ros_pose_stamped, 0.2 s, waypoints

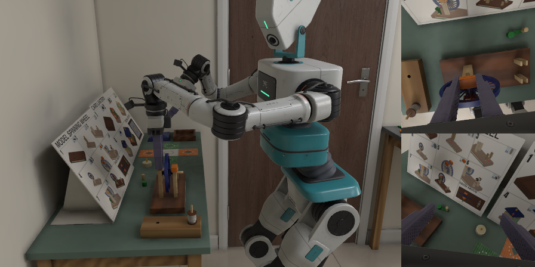R 514 -175 994, 66 24 -71, 34 -94 0, 128. L 528 105 904, 0 0 -100, -9 -100 0, 30. Base. Camera 524 1203 1354, -11 -94 -31, -99 13 -2
right_pose: {position: {x: 0.5145, y: -0.1748, z: 0.9938}, orientation: {x: -0.909, y: -0.162, z: -0.377, w: 0.066}}
right_gripper: {position: 0.1280}
left_pose: {position: {x: 0.5280, y: 0.1052, z: 0.9040}, orientation: {x: -0.999, y: 0.046, z: 0.001, w: 0.001}}
left_gripper: {position: 0.0300}
base: {forward: 0.0000, left: 0.0000, turn_left: 0.000}

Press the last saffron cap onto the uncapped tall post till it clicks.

right_pose: {position: {x: 0.5143, y: -0.1747, z: 0.9935}, orientation: {x: -0.909, y: -0.162, z: -0.377, w: 0.066}}
left_pose: {position: {x: 0.5276, y: 0.1054, z: 0.8953}, orientation: {x: -0.999, y: 0.046, z: 0.001, w: 0.000}}
left_gripper: {position: 0.0005}
base: {forward: 0.0000, left: 0.0001, turn_left: 0.000}
